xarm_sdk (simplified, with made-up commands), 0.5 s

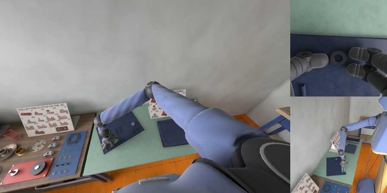R 551 162 790, 0 0 -100, -26 96 0, 32, tips 0 -29 159, 15 26 160, -15 26 160. Base. Camera 137 -26 1734, 69 -21 -69, -29 -96 0
arm.set_servo_cartesian([551.0, 162.0, 790.0, -179.7, 0.0, -164.7])
arm.set_gripper_position(179)
arm.move_thumb(0.0, -28.6, 158.6)
arm.move_index(15.2, 26.3, 159.7)
arm.move_middle(-15.2, 25.8, 159.7)
base.move(0.0, 0.0, 0.0)

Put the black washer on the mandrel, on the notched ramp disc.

arm.set_servo_cartesian([550.3, 161.0, 786.0, -179.7, 0.1, -164.7])
arm.set_gripper_position(125)
arm.move_thumb(0.0, -22.6, 158.5)
arm.move_index(15.2, 22.4, 159.6)
arm.move_middle(-15.2, 21.9, 159.6)
